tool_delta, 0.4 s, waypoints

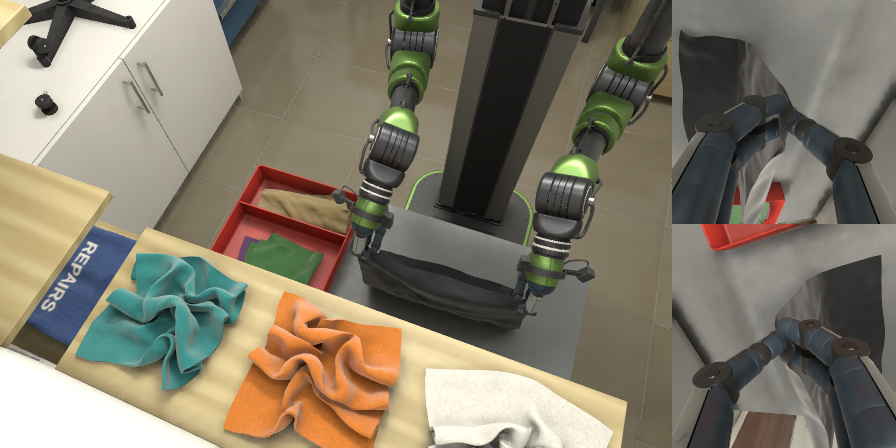R -9 937 447, -9 97 -23, 51 24 83, 0, tips 0 -6 146, 12 3 148, -12 4 148. L 287 946 328, -10 97 -23, -22 -25 -94, 0, tips 0 4 146, 12 -5 148, -12 -5 148. Base. Camera 1183, -7 88 48, 100 8 0

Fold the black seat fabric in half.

R497486537506499500500t500511495i500490496m500489495 L498515534494499500500t500488494i500511495m500510495
